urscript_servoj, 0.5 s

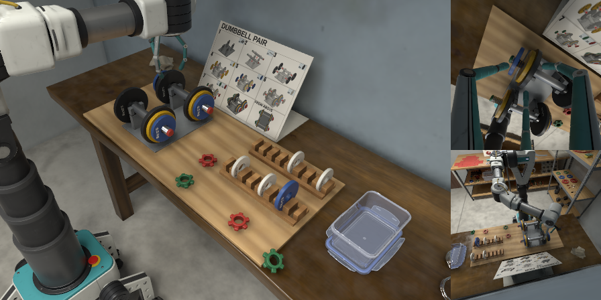R joints 86 7 -94 59 -92 83 -37, 598 86 164, 0 0 -100, 0 -100 0, 84, tips 0 -49 200, 41 24 200, -41 24 199. Torso joints 399. Base. Camera -70 -881 797, 53 53 -66, 71 -71 0
servoj([1.4963, 0.1147, -1.6463, 1.0344, -1.6104, 1.4528, -0.6414])
rq_move(133)
set_thumb([0.000, -0.049, 0.200])
set_index([0.041, 0.024, 0.200])
set_middle([-0.041, 0.024, 0.199])
set_torso([0.399])
set_base([0.000, 0.000, 0.0000])

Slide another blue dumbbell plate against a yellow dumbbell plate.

servoj([1.4412, 0.1467, -1.6707, 1.0387, -1.6401, 1.3962, -0.6613])
rq_move(130)
set_thumb([0.000, -0.050, 0.200])
set_index([0.042, 0.025, 0.200])
set_middle([-0.042, 0.025, 0.199])
set_base([0.000, 0.000, 0.0003])
